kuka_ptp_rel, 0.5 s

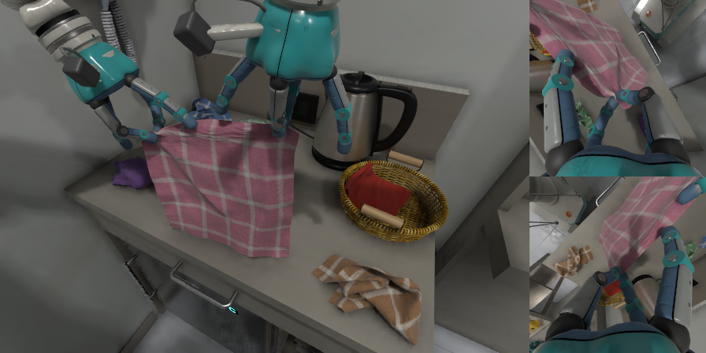R joints 77 15 -71 89 69 -84 96, 415 56 383, 14 12 -98, 98 -15 12, 0, tips 0 -2 125, 76 0 122, 0 6 127, -75 0 122. L joints 37 59 -44 103 86 -70 33, 439 249 331, 5 -45 -89, -99 8 -10, 0, tips 0 6 120, 76 0 122, 0 -6 119, -75 0 121. Torso joints 560. Base. Head 13 41. Camera 158 18 532, 73 16 -66, 22 -98 0

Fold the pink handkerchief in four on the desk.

R: PTP_REL {A1 -1.10, A2 -0.56, A3 -2.72, A4 -4.28, A5 -5.80, A6 3.87, A7 -2.13}
L: PTP_REL {A1 -0.01, A2 -4.21, A3 -0.98, A4 -5.89, A5 -5.01, A6 4.91, A7 -1.56}
